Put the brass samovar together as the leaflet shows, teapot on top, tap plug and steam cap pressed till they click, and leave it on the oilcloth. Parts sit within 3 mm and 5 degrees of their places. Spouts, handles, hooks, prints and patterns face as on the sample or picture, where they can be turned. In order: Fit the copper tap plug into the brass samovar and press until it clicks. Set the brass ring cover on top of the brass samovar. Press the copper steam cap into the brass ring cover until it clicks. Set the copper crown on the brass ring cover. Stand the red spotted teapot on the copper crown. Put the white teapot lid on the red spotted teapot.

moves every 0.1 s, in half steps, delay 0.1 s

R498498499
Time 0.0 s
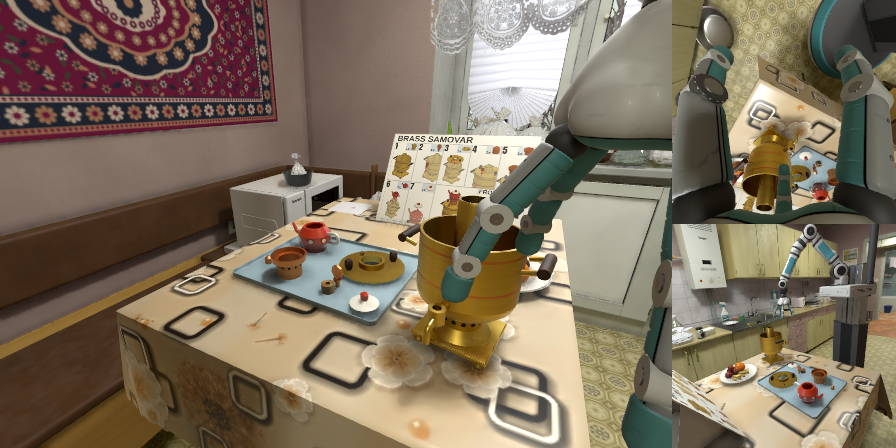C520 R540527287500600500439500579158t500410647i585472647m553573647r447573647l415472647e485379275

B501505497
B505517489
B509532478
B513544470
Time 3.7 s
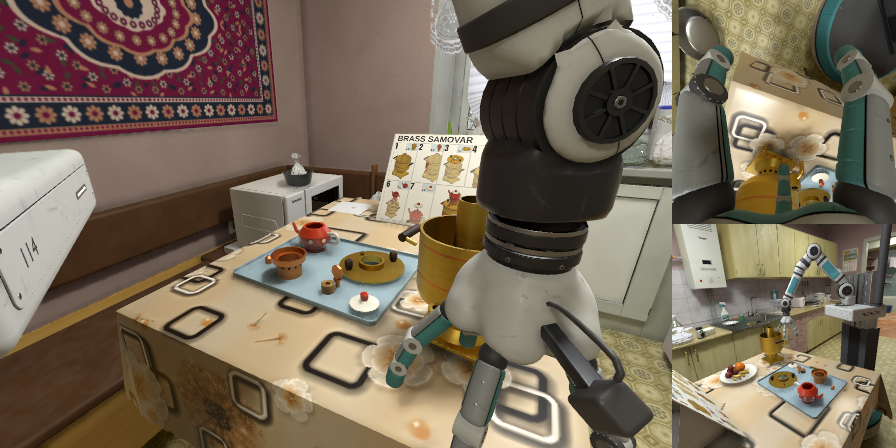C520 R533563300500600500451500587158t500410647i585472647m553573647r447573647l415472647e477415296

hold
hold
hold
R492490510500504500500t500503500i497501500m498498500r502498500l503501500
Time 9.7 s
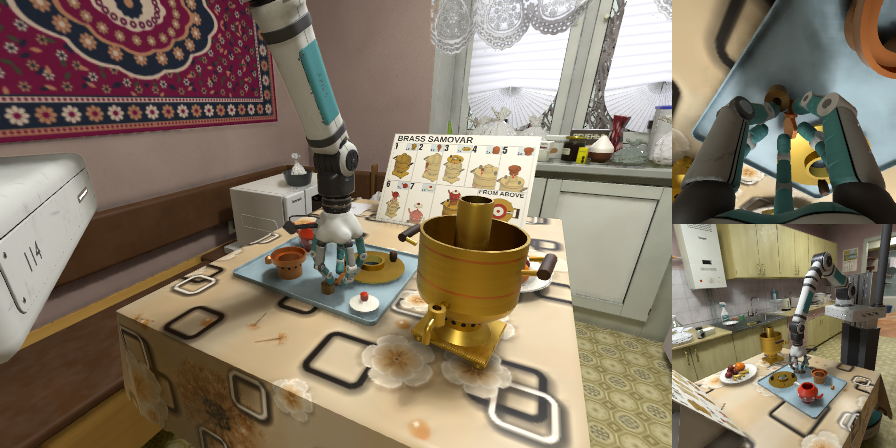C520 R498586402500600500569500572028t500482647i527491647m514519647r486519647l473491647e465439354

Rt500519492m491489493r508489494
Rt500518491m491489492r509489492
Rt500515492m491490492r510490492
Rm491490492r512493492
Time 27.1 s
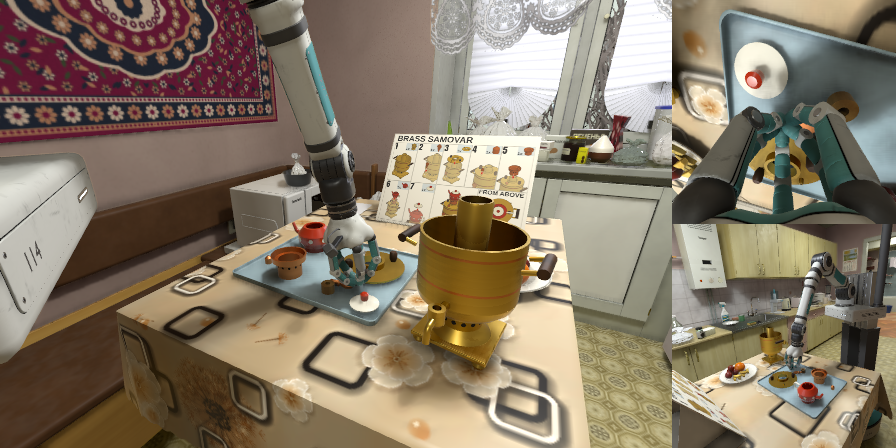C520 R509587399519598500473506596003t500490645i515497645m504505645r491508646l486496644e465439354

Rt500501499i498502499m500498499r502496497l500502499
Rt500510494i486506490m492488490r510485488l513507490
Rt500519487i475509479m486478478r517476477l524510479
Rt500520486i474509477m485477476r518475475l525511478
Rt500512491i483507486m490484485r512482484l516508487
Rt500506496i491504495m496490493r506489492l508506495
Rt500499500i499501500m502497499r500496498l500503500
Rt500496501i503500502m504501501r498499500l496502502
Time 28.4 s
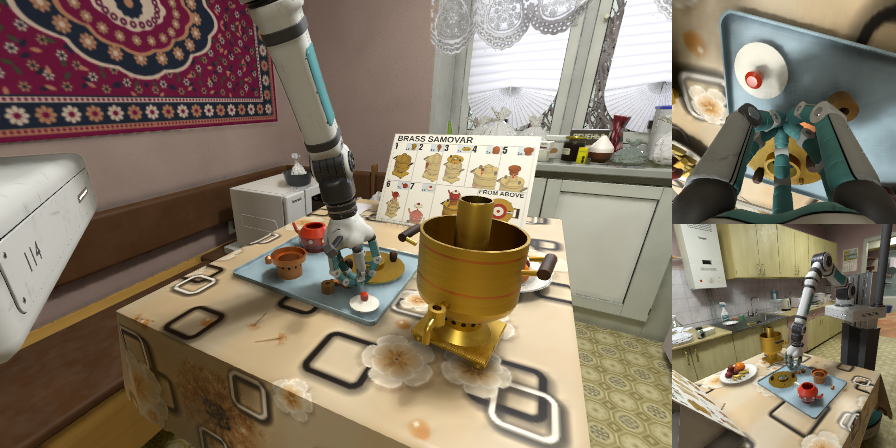C520 R509587399519598500473506596000t500492643i513497643m503504643r492506644l488496643e465439354

Rt500514491i480508484m489482484r513480483l519509484
Rt500507495i488505492m495488491r507487490l511507492
Rt500501499i496503499m500495498r501494497l503504499
R499494497500498500500t500498500i499502500m503498499r499496498l500503500
R499486497500494500500t500488502i509498502m509507502r493505501l490500502
R499482497498492499500t500476503i523494503m518520504r485517502l476496503
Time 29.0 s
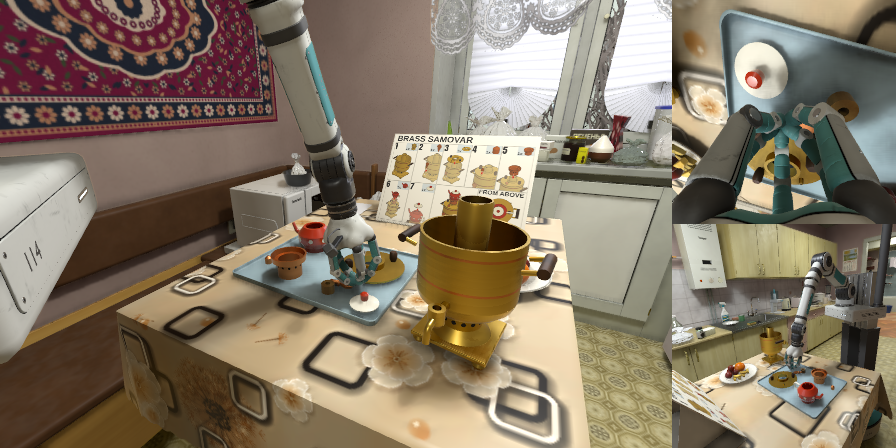C520 R509586399519598500471506596002t500490643i514497644m504504642r491507644l487495643e465438354

R501486498498488499500t500474503i528492503m520524504r482522503l471493503
R500492500498484499500t500480501i521493502m515520503r487519502l479494502
R500496500498482499500t500491500i509496500m507511501r495511501l491496501
R500496500498482499500t500497500i501498500l499498500
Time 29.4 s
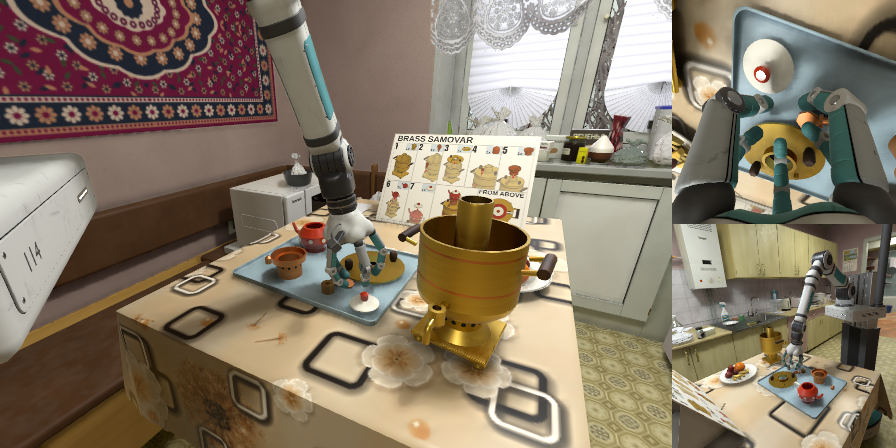C520 R509584399520598500462507592058t500463646i540490647m523527646r474527647l460490646e465437353

R500496500498484499500i498499500m500502500r502501500l502499500
R500496500498484499500i498500500m499501500
R498496499497484501500t500501500i498500500r502500500l502500500
R498496499497484501500i498500500m499500500l502500500
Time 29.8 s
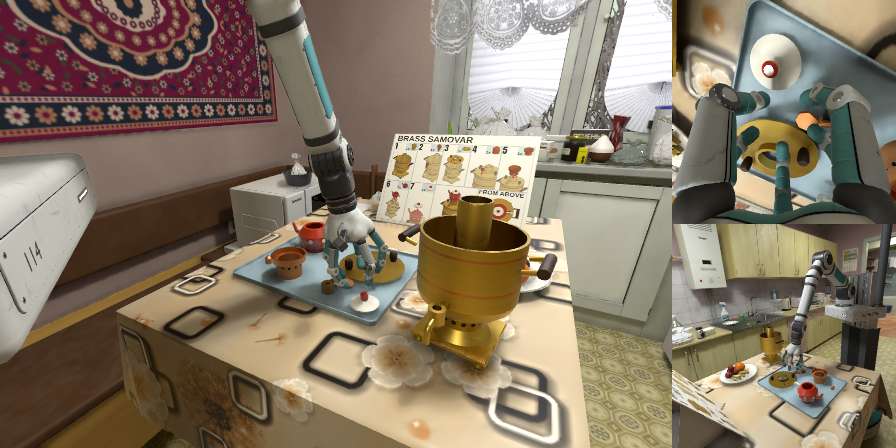C520 R509584400520598501451509587061t500461646i538488647m523530647r476530647l461488647e464437353

R500496500498482499500
R500496500498482499500m499500500r501500500l502500500
R498496499497484498500i499500500
R498498499497484498500
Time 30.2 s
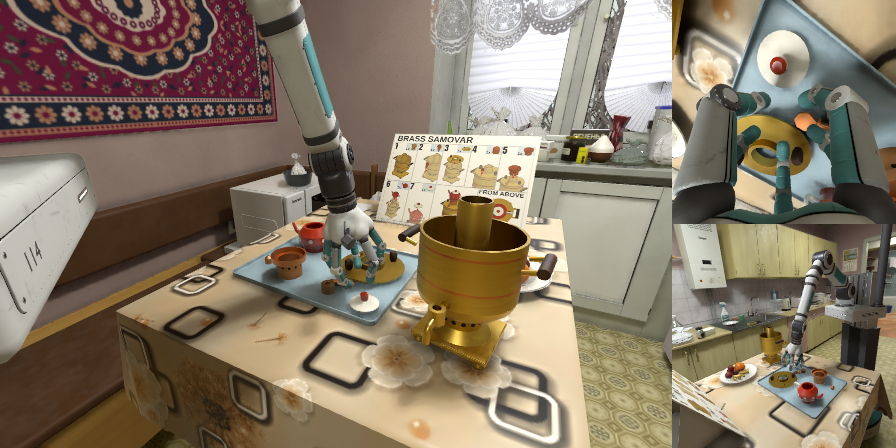C520 R509583400520598502440511580060t500462646i537488647m523530647r477530647l463488646e464436353

R500498500498484499500i499500500
R500498500498484499500t500501500i499500500r501500500l501500500
R498496499498484499500i499500500
R498496499498482499500
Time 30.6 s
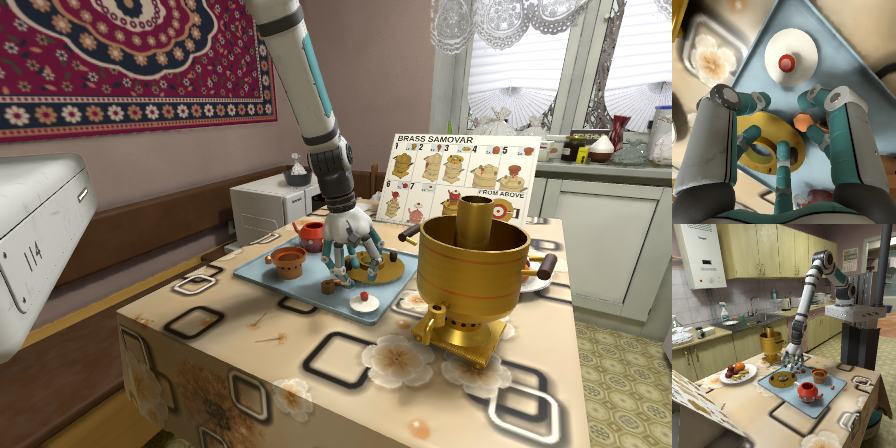C520 R509583400521598502431513571059t500463646i536488647m522530647r478530647l464488646e464436353

R498498499498482499500
R500498500497484498500
R500498500497484498500
R498498499498484499500
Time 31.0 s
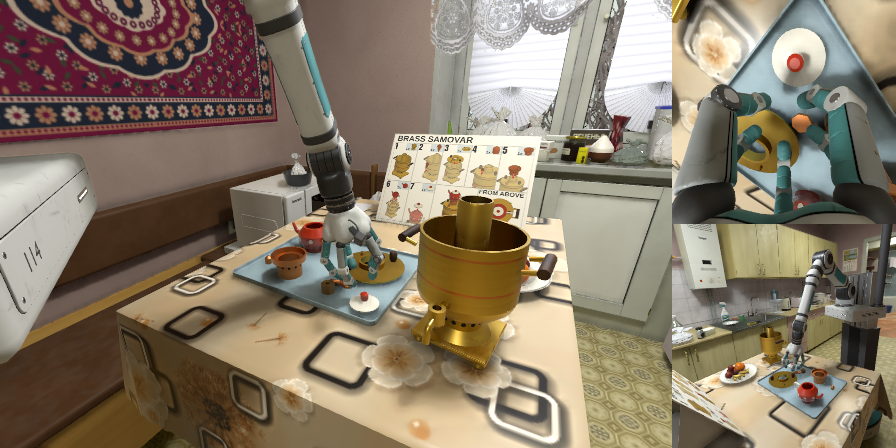C520 R509583401522598503423516562059t500463646i535489647m522530647r478530647l465488646e464436353

R497498498498484499500
R498498499498484499500
R499498502497482498500
R499498502497480498500
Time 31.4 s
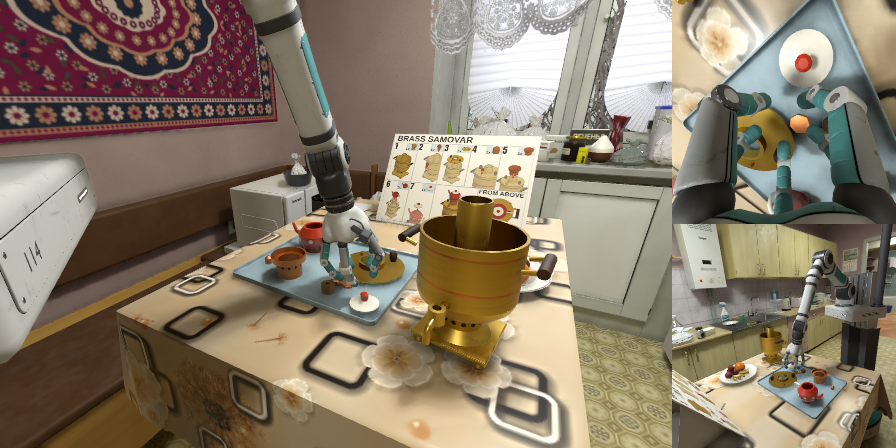C520 R509583401522597504416517552059t500463646i535489647m522530647r478530647l465488646e464436354

R497498501497478498500
R497498501496476500500
R497498501496474500500
R497498501497474498500
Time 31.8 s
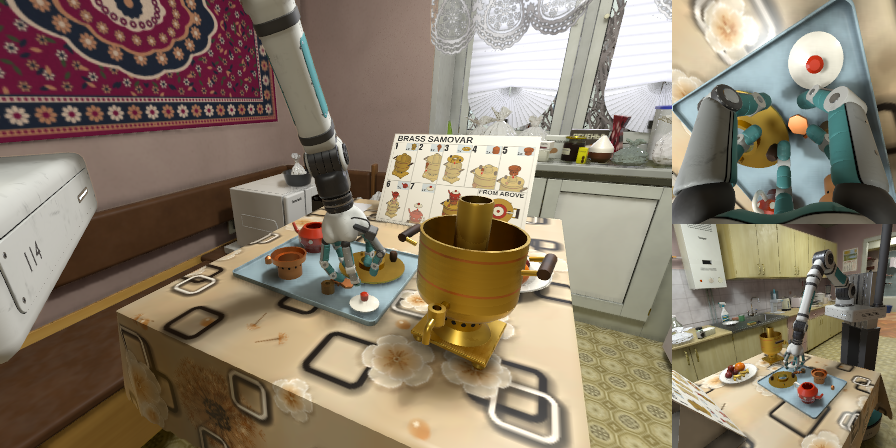C520 R508583402522597504409519536059t500463646i535489647m522530647r478530647l465488646e463436354

R498498499497478498500
R500498500497480498500
R499498502497482498500
R497498501497482498500
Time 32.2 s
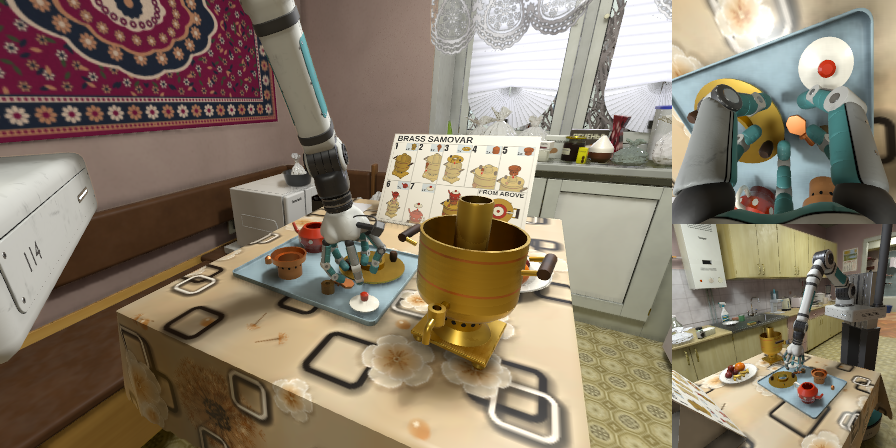C520 R508583402523597505404522519059t500463646i535489647m522530647r478530647l465488646e463436354

R497498501497482498500
R498498499497482498500
R497498501497482498500
R497498501498482499500
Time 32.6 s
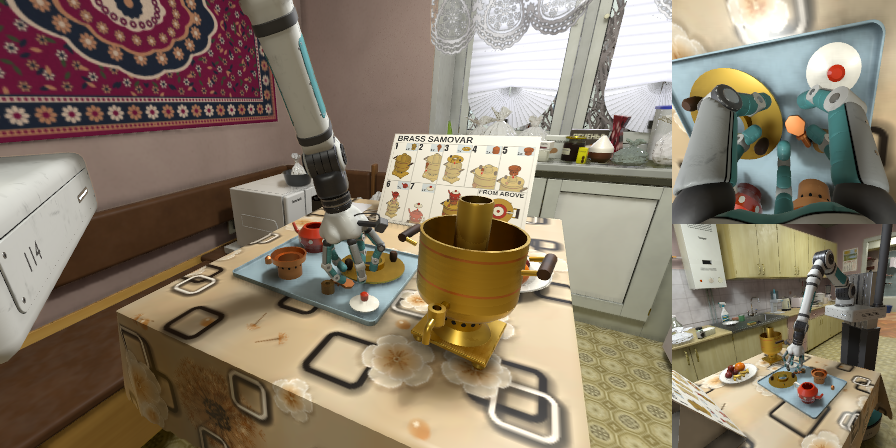C520 R508583403524597505403523506059t500463646i535489647m522530647r478530647l465488646e463436354

R499498502498484499500
R500496500498490499500
hold
R498498499501498498500
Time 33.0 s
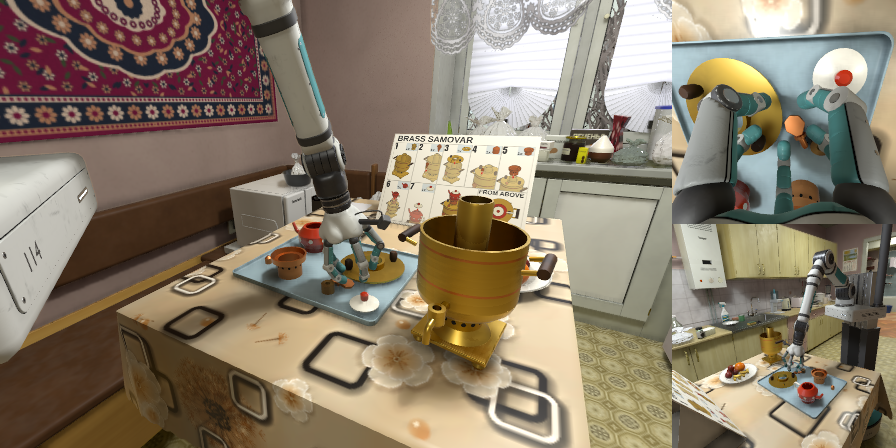C520 R508583404524597506403524496059t500463646i535489647m522530647r478530647l465488646e463436354

hold
R499498497
hold
R499500497i499500500m499499500r501499500
R496510500497502501500t500503499i494502498m496495498r504495498l505502498
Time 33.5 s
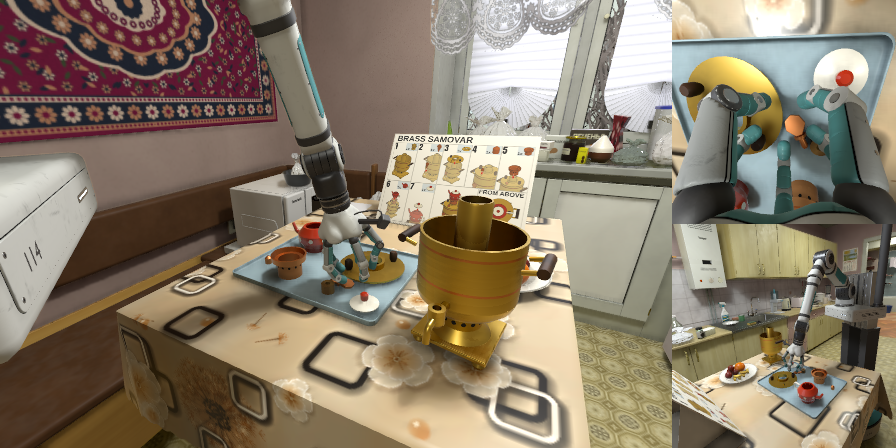C520 R508583404524597507403525495059t500463646i535489647m522530647r478530647l465488646e462436354

R493516501t500499500i499500500m499500500r500499500l500501500
R496518500497502501500t500503500i495502499m497496499r503496499l505502499
R499514497t500499501i502499501m501502501r499502501l499499501
R500512496l499499501
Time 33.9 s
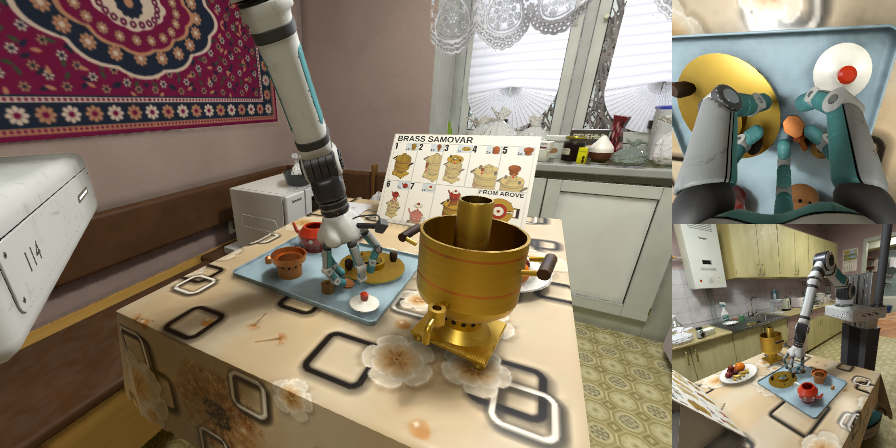C520 R507587404524597504403524496052t500465646i532490646m520527646r480527646l468490646e463439356

R502506497
R503504495499500497500
R504502493497500494500
R506500490495502493500
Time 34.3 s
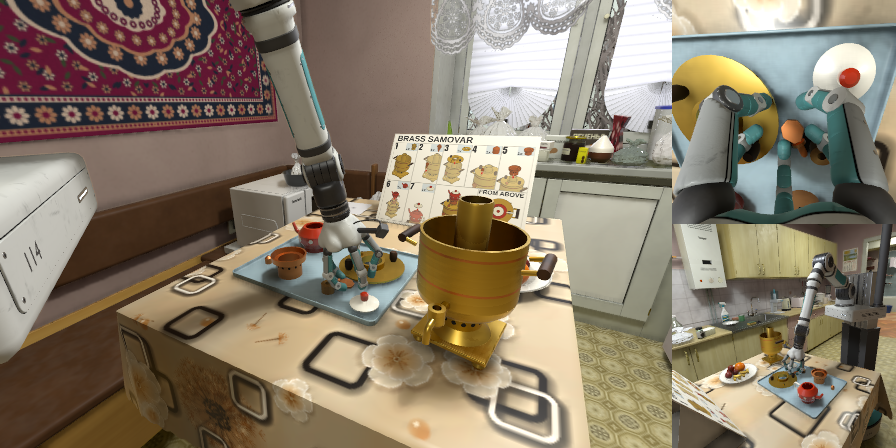C520 R507589404525597504403525496056t500464647i534489647m521529647r479529647l466489647e463441357

R510498487496504491500
R510498485499506493500
R510498487500504496500
R511498488
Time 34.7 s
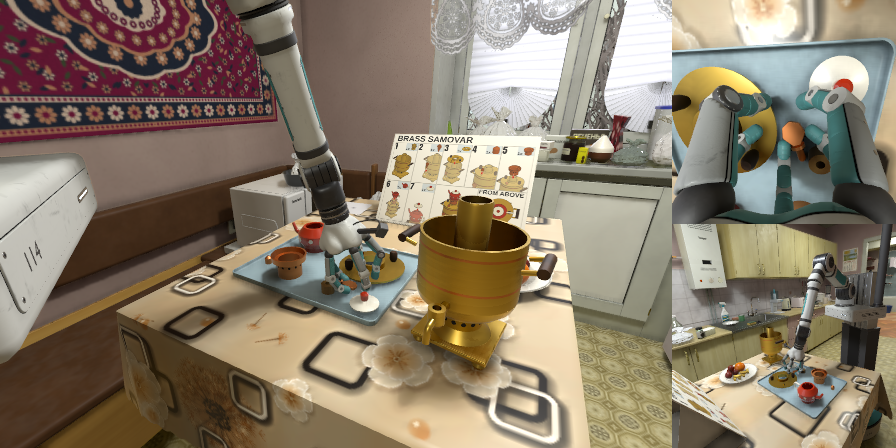C520 R509589401530595501405530498056t500464647i534489647m521529647r479529647l466489647e463441357

R508498490
hold
hold
hold
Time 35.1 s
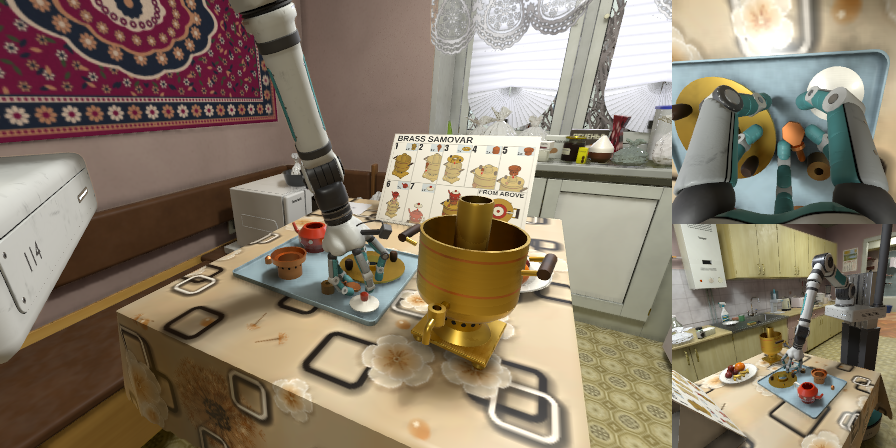C520 R511589400530595501405530498056t500464647i534489647m521529647r479529647l466489647e464441357

R492498498501512498500t500503500i498501500m498498500r501498500l503501500
R487498499499522497500t500504499i496502499m497496499r503496499l505502499
R486500501499524497500t500510496i487504495m492489495r508489495l513504495
R488500500500520500500t500515494i479507491m487482491r513482491l520507491
